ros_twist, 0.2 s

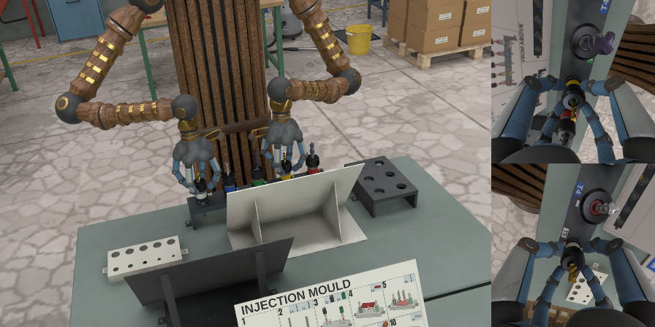R 418 -200 979, 0 0 -100, 91 -42 0, 57, tips 0 -38 179, 38 0 179, 0 38 179, -38 0 179. L 415 101 979, 0 0 -100, -56 -83 0, 48, tips 0 33 179, 35 0 178, 0 -35 179, -35 0 179. Base. Camera 1787 -268 1884, -84 14 -53, 23 97 -10

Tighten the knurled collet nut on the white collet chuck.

right_twist: {linear: {x: -0.001, y: 0.002, z: 0.000}, angular: {x: 0.00, y: 0.01, z: 0.07}}
right_gripper: {position: 0.057}
right_thumb: {thumb_x: 0.000, thumb_y: 0.000, thumb_z: 0.000}
right_index: {index_x: 0.000, index_y: 0.000, index_z: 0.000}
right_middle: {middle_x: 0.000, middle_y: 0.000, middle_z: 0.000}
right_ring: {ring_x: 0.000, ring_y: 0.000, ring_z: 0.000}
left_twist: {linear: {x: -0.002, y: 0.002, z: 0.001}, angular: {x: 0.00, y: 0.02, z: 0.03}}
left_gripper: {position: 0.041}
left_thumb: {thumb_x: 0.000, thumb_y: -0.005, thumb_z: 0.000}
left_index: {index_x: -0.013, index_y: 0.000, index_z: 0.000}
left_middle: {middle_x: 0.000, middle_y: 0.009, middle_z: 0.000}
left_ring: {ring_x: 0.012, ring_y: 0.000, ring_z: 0.000}
cmd_vel: {linear: {x: 0.000, y: 0.000}, angular: {z: 0.00}}
